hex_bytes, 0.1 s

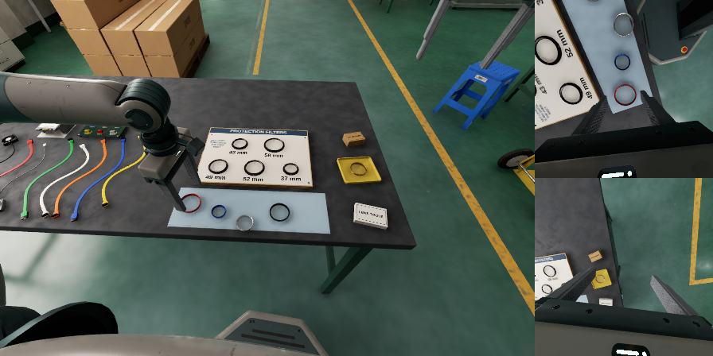R 441 241 559, 0 100 0, 94 0 -34, 128. L -206 484 336, 1 100 0, -25 0 -97, 76. Camera 1338, 0 78 62, 100 0 0

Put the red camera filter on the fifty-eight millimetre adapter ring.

80080080080080080000080080480A800800800663
